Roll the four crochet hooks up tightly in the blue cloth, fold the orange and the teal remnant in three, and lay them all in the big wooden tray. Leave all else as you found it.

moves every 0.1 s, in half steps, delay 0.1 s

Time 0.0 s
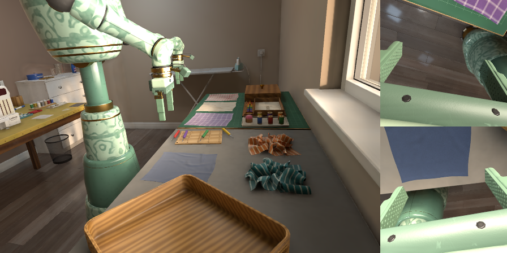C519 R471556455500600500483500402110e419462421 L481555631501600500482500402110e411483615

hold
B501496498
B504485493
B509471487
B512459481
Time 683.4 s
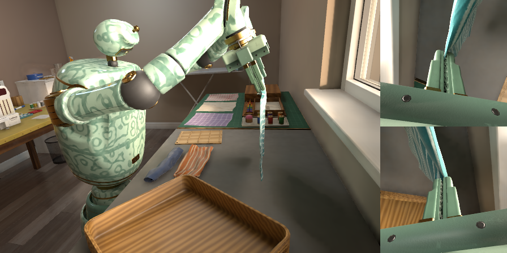C519 R540533414539592495588461471002e462522394 L558533467534592481412539529002e513516536

R498498501 L498498501
R498496504
hold
hold
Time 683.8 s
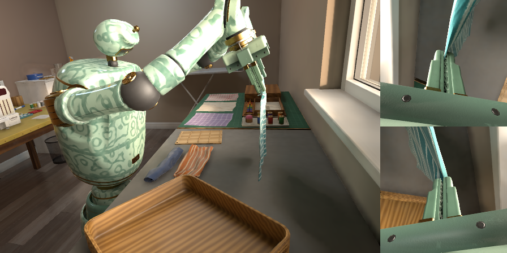C519 R540533413539592495588461471002e462523393 L558533467534592481412539529002e513516536

hold
hold
hold
hold
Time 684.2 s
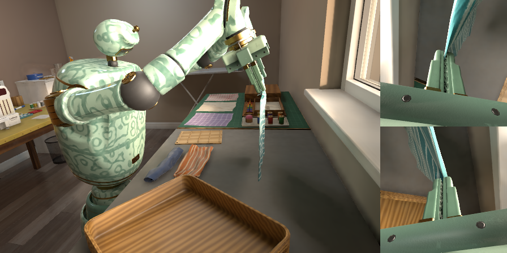C519 R540533413539592495588461471002e462522393 L558533467534592481412539529002e513516536

hold
hold
hold
hold
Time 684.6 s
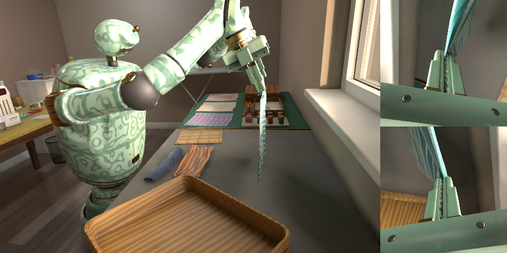C519 R540533413539592495588461471002e462522393 L558533467534592481412539529002e513516536

hold
hold
hold
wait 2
R500508500499502498500 L499508498
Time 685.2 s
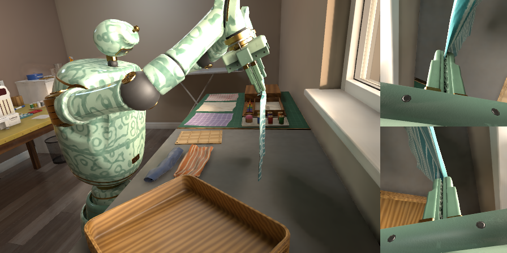C519 R540533413539592495588461471002e462522393 L558533467534592481412539529002e513516536

R500518500 L498518497
R501528502 L498530497
R498534504 L497534499
R490534506 L490534504
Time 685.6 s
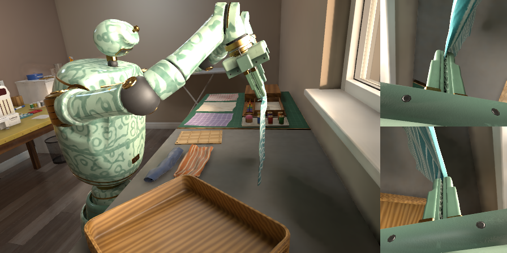C519 R540538414540592494587461471002e462525392 L558538467535592481412539529002e514518537

R481532507501500502500 L480530506
R470528512 L469528510
R463526512 L464526514499500503500
R459524514499500503500 L459524514
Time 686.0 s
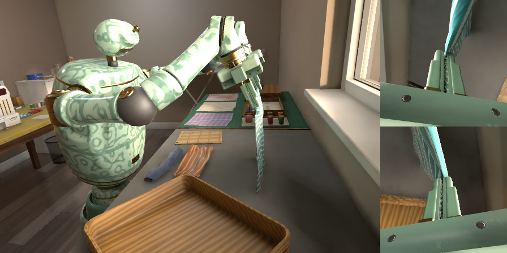C519 R535545415539592494587461470002e460530388 L553545468535592481413539529002e516523541

R459524514 L458524512
R463526512502500503500 L461526513502500503500
R464528511503500505500 L465528512503500505500
R465528512503500508500 L466526510502502506500
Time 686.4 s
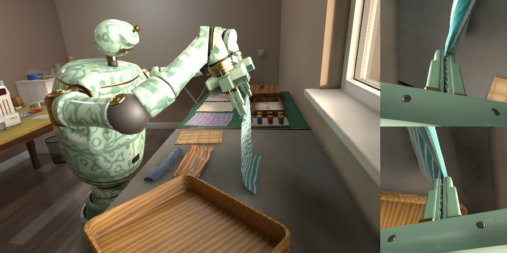C519 R527550418538593495588463470002e456533383 L545550471533593482412537529002e516525547

R465526512502500506500 L464526511502502506500
R465526512502500506500 L465528512502500506500
R466528510502500506500 L467528511502500506500
R469530510502500506500 L469528510503500508500
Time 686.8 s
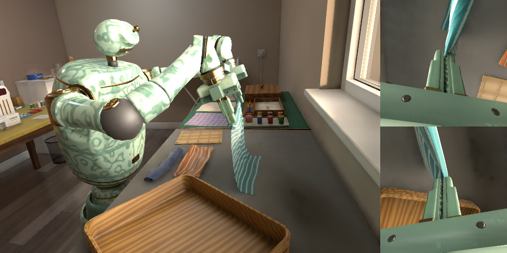C519 R520556420533594496589467470002e453535379 L538557473529594483410533530002e516527551

R470530512503500508500 L469528510503500508500
R469528510503500508500e493518493 L469530510503500508500
R469530510504500510500e493520493 L469532510503500508500
R470534509504500510500e490516492 L470532509504500510500
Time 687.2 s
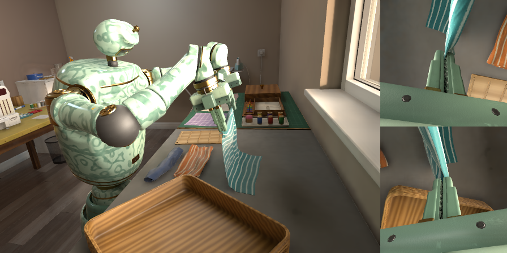C519 R513563423528596497591472469002e450538377 L531563476523596484409527530002e516529554

R473534510504500510500 L472532508504500510500
R473534510504500510500 L472534508504500510500
R473534510504500510500 L473536510504500510500
R477530508504500510500 L477530508504500510500
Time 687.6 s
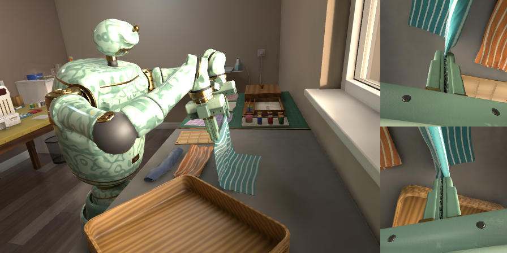C519 R508571425521598500593480468002e449541375 L525571477517598487407520531002e517532555

R480526506503500508500 L480524506503500508500
R484520505502500506500 L484520505502500506500
R489514505500500504500 L489514505500500504500
R495506503 L495506503
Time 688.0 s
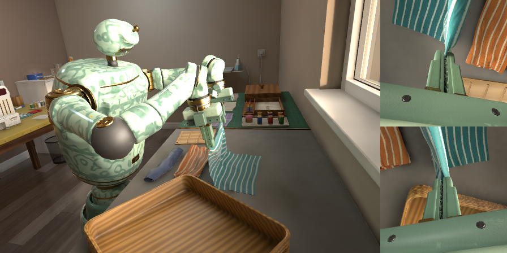C519 R504576426516599502594485468002e447544375 L521576479511599489406515531002e517535556

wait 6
R498498501
hold
hold
R493502500502500503500 L496504500501502502500
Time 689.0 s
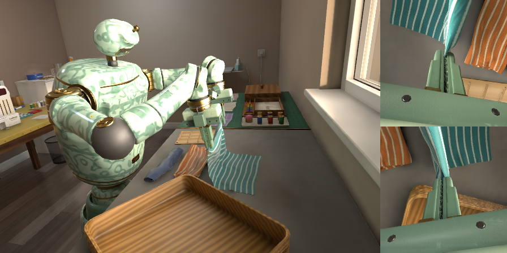C519 R504577426516599501594486468002e447544375 L521577479511599488406514531002e517535556

R487508501503502505500 L491508501503502505500
R483514503504504507500 L489514502503502508500
R479518504504504510500 L488518503504504510500
R479520504505504511500 L488520503505506511500e501520494
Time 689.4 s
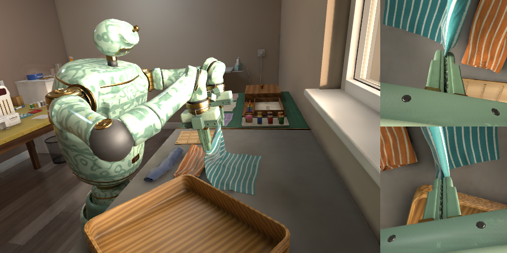C519 R501579427512599504594490466002e447544374 L520579479507599490406510533002e517536556

R482522505505504511500 L489522502505504511500
R485524502505504511500 L491524501505504511500
R485524502504502514500 L494524502505504511500
R487524501504502514500 L496524500504504514500
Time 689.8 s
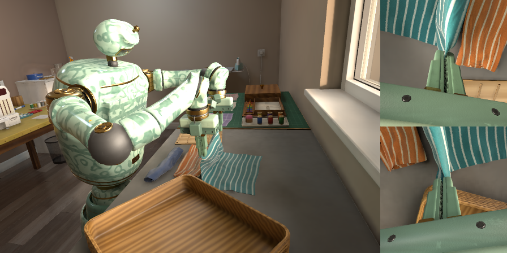C519 R497584427503600507593499463002e446546373 L518584479498600494407501537002e517540555

R489526502506504513500 L493526500505502516500
R492526503507504515500 L494526499507502515500
R496524500506502517500 L497524499507502515500
R500524500506500517500 L502524499506502517500
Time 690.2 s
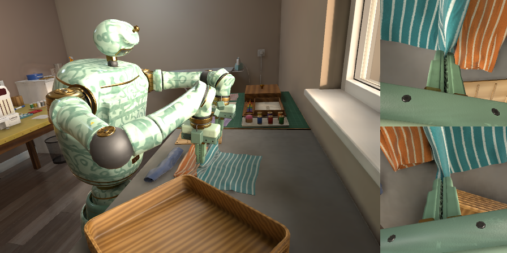C519 R495590428492599511592511462002e446549374 L517590479487599498408489538002e517543552

R503524501508500516500 L504524500506502517500
R504522500508502516500 L506524498508500516500
R505522497506502517500 L508522497508500516500
R505522497506500517500e515516519 L508520497507500519500
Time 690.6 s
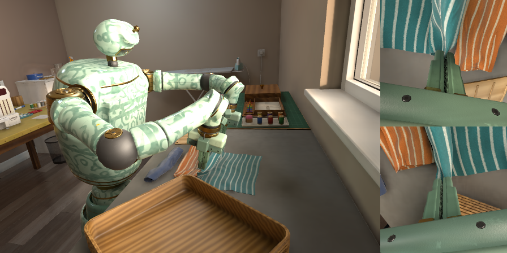C519 R496595427480596517589525462002e448551376 L518595479474597504411475538002e517546548

R508522497508500516500 L508520497507502519500
R508520497508502516500 L510520496508502516500
R508520497506502517500 L510520496507500515500
R508518497507500515500 L511520495507500515500
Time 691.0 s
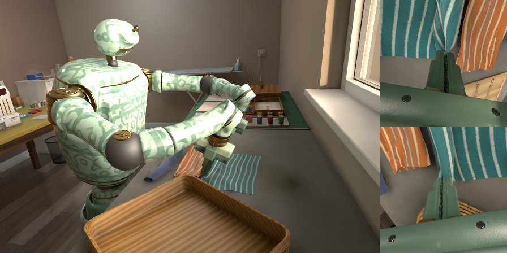C519 R498600427467592523584539463002e451554380 L520600478461592510416461537002e516548541

R509518499506500513500 L512520497507502515500
R510520496506500513500 L511518498506502513500
R510520496506502513500 L511518498505500511500
R508516497505502511500 L510516496505500511500
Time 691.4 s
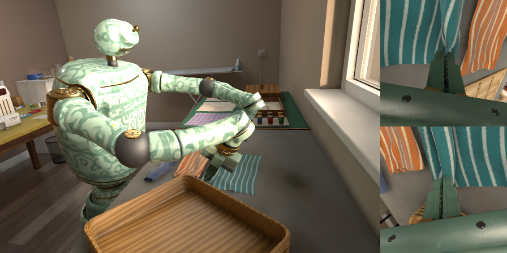C519 R500605426457586527580550466002e455555385 L523604477452586514421450535002e515550534

R508514497503500508500 L508514497505500508500
R506510498502500506500 L506510498503500505500
R503506501 L503508498
R502502499501500502500 L500504500501500502500
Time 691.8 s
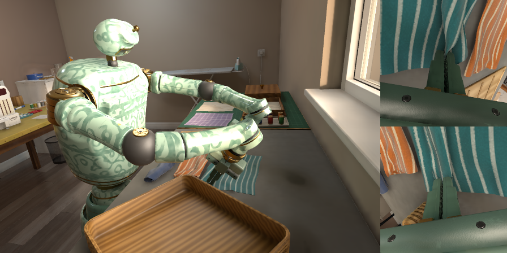C519 R502608426452583529576556466002e458556389 L525608477447583516424444534002e513551527

hold
hold
hold
hold
R500492500498498497500 L500492500498500497500
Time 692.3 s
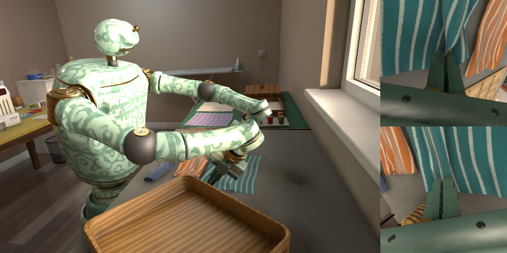C519 R502608425452583530576556467002e459556390 L525608477446583517424444533002e513552525

R500484500497498495500 L498484501497500495500
R500476500495498492500 L498476504496498490500
R498472501494498487500 L497470502494496487500
R497472499494498487500 L495468503494498487500
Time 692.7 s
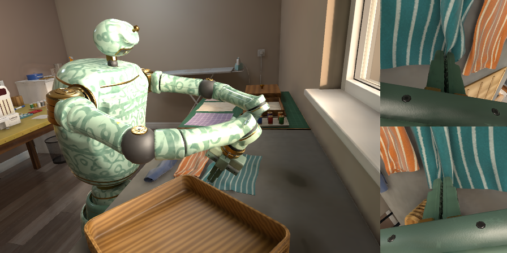C519 R503604425456586526579551466002e458555389 L525604477451586514421449534002e514550529

R497472499494498487500 L493470504494498487500
R497472499493496485500 L493472504493498485500
R497472502493496481500 L490472504492498484500
R492472503493498481500 L487474506493496481500
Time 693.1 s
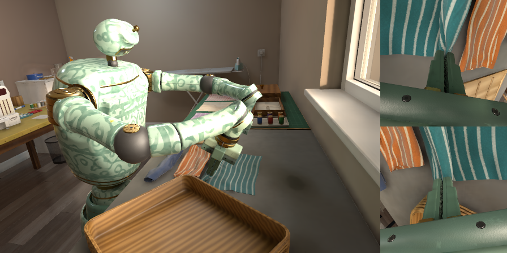C519 R502598425465591521585540466002e455552384 L524598477461591509415460535002e516547538

R490472504493498481500 L484474505493496481500
R489474505493496481500 L483474506493498481500
R486476504493496481500 L483476506493498481500
R486480504493498481500 L483478506492498479500
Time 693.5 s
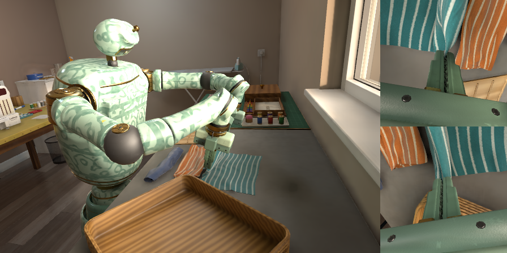C519 R500593426479597515591525466002e451550379 L520593479475597503410475535002e517544546

R486482504492498479500 L480482506492498479500
R484484505493496478500 L478484507492498479500
R483486506493496478500e480508484 L478486507492496479500
R483488506493498481500 L481488507493496481500
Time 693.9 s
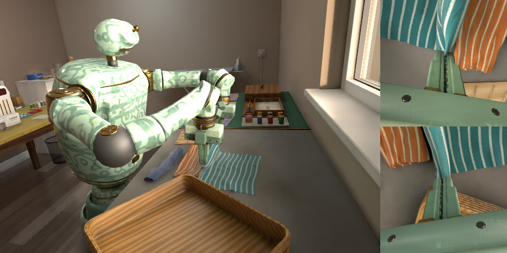C519 R497589427495599509594508467002e447549375 L516589480490599496406492534002e517542553

R485490507495498484500 L483490506495498484500
R489494505495498489500 L484494505497500488500
R492496503496498490500 L488496503497500492500
R494498502
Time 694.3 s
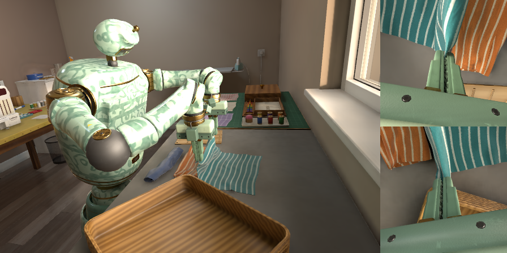C519 R494588428506600505595496468002e444550373 L513588481501600492406504533002e516541557

L498498501499500498500
hold
L498500501
hold
R500498500
hold
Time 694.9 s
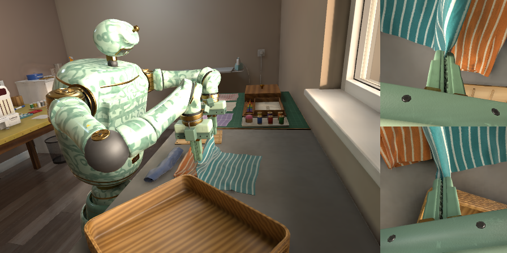C519 R494588428507600505595495468002e443550372 L512588481502600491406505533002e516541558

L497500502
R496500500499500498500 L490506504501498497500
R496502500498498497500 L484514505501496497500
R496504500500496496500 L482518505500494496500
R497506499 L486518504
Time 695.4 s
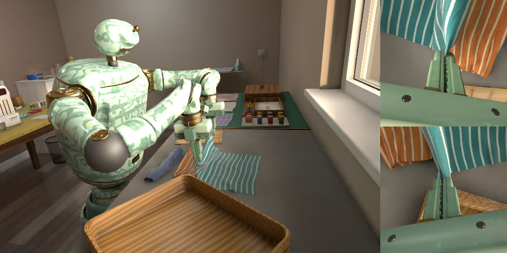C519 R494588428508600504595494469002e443550372 L511589482504600492405506532002e516541558

R500506500500496500500 L494514502500496500500
R506506498500496504500 L503510501502496506500
R512508497503500512500 L511508498503498512500
R517508494506502517500 L517504494505500516500
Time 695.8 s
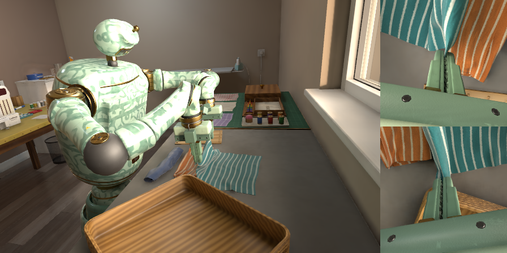C519 R494589428508600505596494471002e443551372 L509593482503600492404505528002e516543558

R519508493506502517500 L521502492505502518500
R517506494505502518500 L521500492505502518500
R516506495505502518500 L520500494505502518500
R516508495506502517500 L518502495506502517500
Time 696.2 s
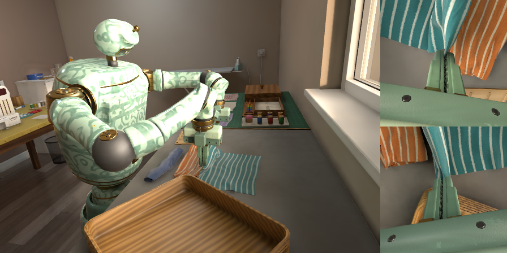C519 R498591426494599509595509470002e447551375 L514594481490599496405491529002e517544555

R516512495506502517500 L517506494507502519500
R515514493505502518500 L517508494506500520500
R516514495506500520500 L518512495506500520500
R514514496507502519500 L517514497506502517500
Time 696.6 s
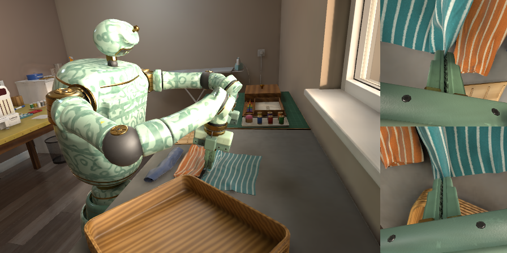C519 R502594425480597514592523469002e451550379 L518595479475597501407476529002e517544550

R511516495506502517500 L516514495506502517500
R510518496505502516500 L513514494505502516500
R508518497504502514500 L514516496505502516500
R506520498504502514500 L512518497504502514500
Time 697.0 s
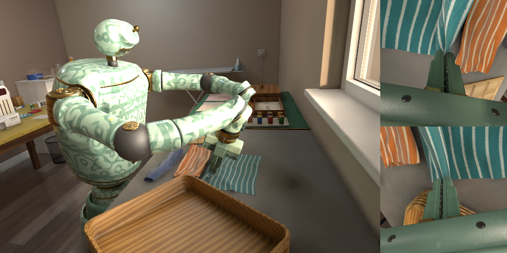C519 R505598424467592519588537470002e456550385 L522598478462593505412463529002e517546543

R506520498504502514500 L511520495504500514500
R505522497504502514500 L510520496505500511500
R503522498505502511500 L509522499505502511500
R502520499503502508500 L506520498504504510500
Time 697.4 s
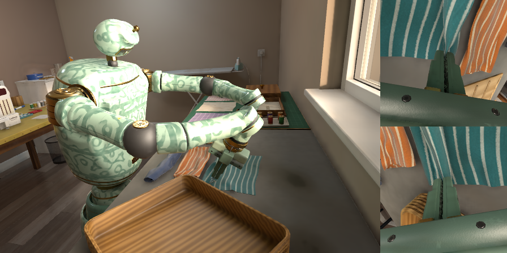C519 R506602424457588523583548470002e460552390 L524602477453588509417452528002e516548535

R500518500502502506500 L503518498503502508500
R500516500502502506500 L502516499502502503500
R500512500 L503512501502502503500
R500508500501500502500 L502506499
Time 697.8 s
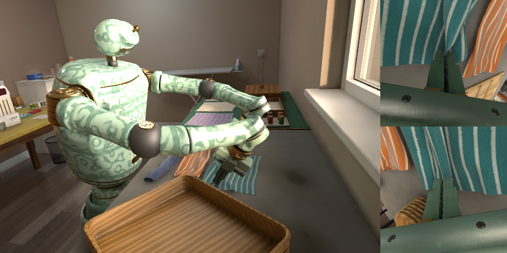C519 R507607424453584525579553470002e462554394 L526607477448585512420447529002e514551530

L500502500
hold
hold
L503498501500502500500
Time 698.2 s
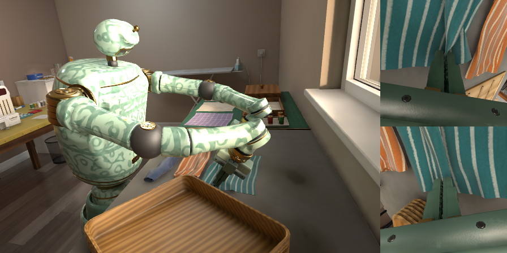C519 R507608424452584526579554470002e462554395 L526608477447584513421446529002e514551528

L508496497499506498500
L513494494497508495500
L516492492496510493500
L519496493497510495500
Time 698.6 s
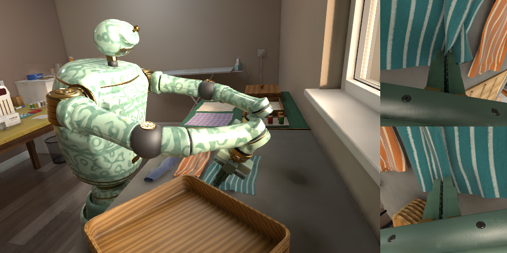C519 R507608424452584526579554470002e462554395 L528607476449585513421447532002e513551526

L519500493498510494500
L516502492498508494500
L513502494498506497500
L510504496498504497500
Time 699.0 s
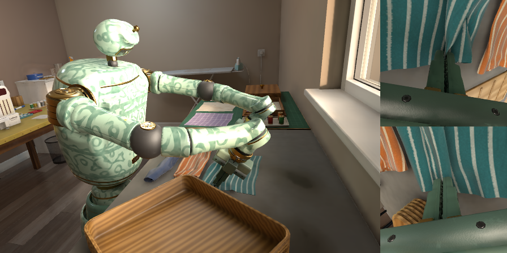C519 R507608423452584526579554470002e462554395 L532607474453587515422451539002e512550521

L507504496
hold
hold
hold
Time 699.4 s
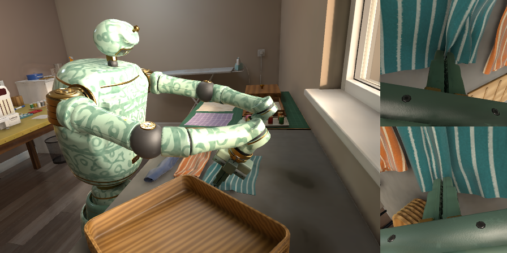C519 R507608423452584526579554470002e462554395 L534608473455588515422453540002e510551518

R497496502500500500510 L497496502500502500510
R494494502500500500513 L497494502500502500512
R494492502 L495492503500500500500
L495492503
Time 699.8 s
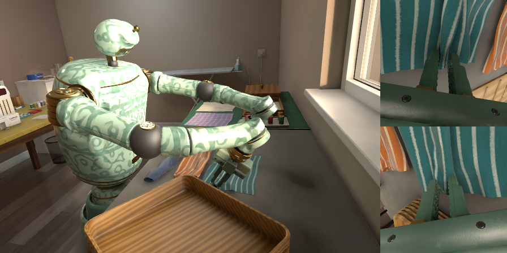C519 R506607424452584526579554470015e462554394 L533608474455588516422453541014e511550519

R497496502
R498496501
hold
hold
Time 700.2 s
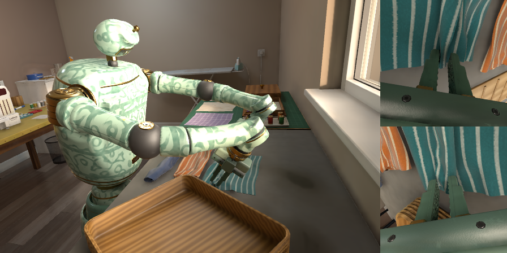C519 R506607424452584526579554470015e462554393 L533607474455588515422453541014e511550520

hold
R506492498498500497500 L503490498499500498500
R512484497496500493500 L510482496498498497500
R518476495494500487500 L515474493498498497500
R520474494494500483513 L516472492498498494513
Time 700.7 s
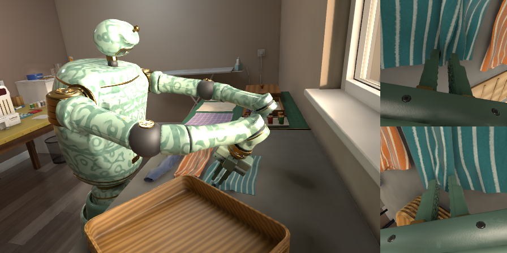C519 R507605423454585524580552470015e462553393 L534605473456588515421454541014e511549520

R516476495493500478500 L511474491494498487500
R512478500492500477518 L506478494490496480515
R509480506490500476500e483506477 L502480496490496476500
R509482511490502476514 L501480494488498474514
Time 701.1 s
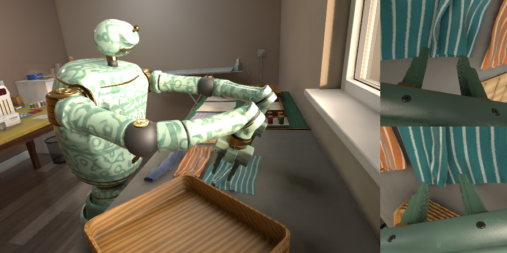C519 R511600422467592520587538467042e460551389 L537600472464593510417463541041e513546524

R509484514491502475500 L498484494487498475500
R508484516491500475510 L495486496488498477510
R508488516492500479500 L492488498490498480500
R507492515494502483504 L492490498492498484505
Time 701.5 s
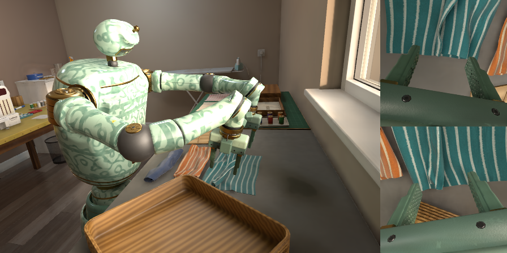C519 R513597425486598513592518464066e457552386 L536597470482598501411483542065e516545535

R506496513496502486500 L492496498494498487500
R502498511496500490500 L492498498496500490500
R502498506498500494500 L494498499497500495500
hold
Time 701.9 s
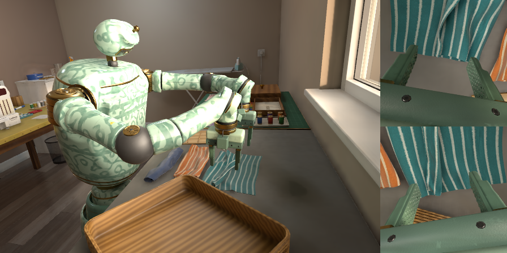C519 R515596428496600509593507463070e456553385 L535596470492600496409494542070e517545541

L498498501
hold
R498498501500500500496 L498498501500500500495
R495500503 L494500499
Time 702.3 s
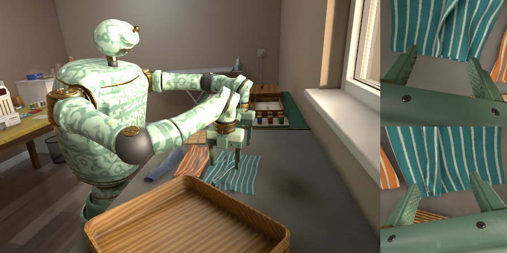C519 R515596428497600509593506463070e456553385 L535595470493600495409495541070e517545541

R493502504499500498490 L491502496499500498491
R491504508498502497500 L486506492500500496500
R488506510497502495491 L482506490500498496490
R488508510497502495500 L479508489497498495500
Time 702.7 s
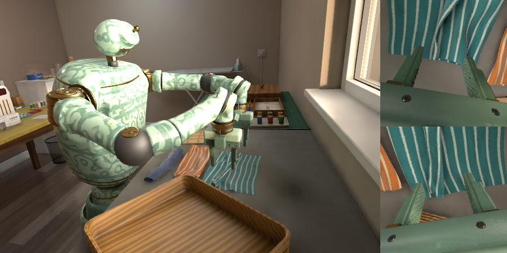C519 R513596429499600508592504462046e455553384 L533596469494600495409497541046e517545541

R488508510498504494490 L479508489497498495490
R489510512500504496500 L482510490
R488510510498502497490 L481510488498500497491
R486510509497502495500 L482510490498498494500
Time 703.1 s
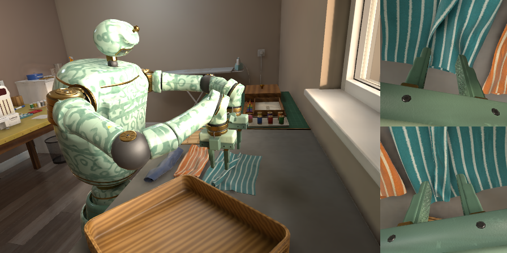C519 R511599432503600506592500460026e454555383 L528598466497600493408500540027e516547541

R486510509498502494491 L481510493498498494490
R486510509498504494500 L483510492497498495500
R488510507497504495493 L485512491497500495493
R488510507498502497500 L483512492498500497500
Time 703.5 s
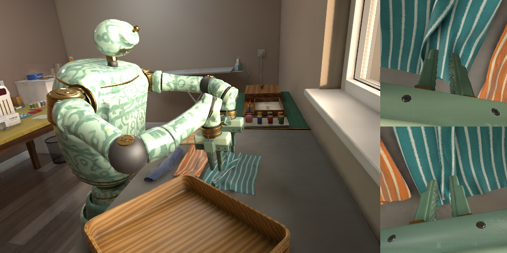C519 R508601433508600504591495458010e452557382 L525601464502600492408505539010e516548541

R486512509498502497500 L482512490498498497500
R486514509498502497500 L482512490500498496500
R485516507498502497497 L480514491500500496497
R489516505500502496500 L484516493498502497500
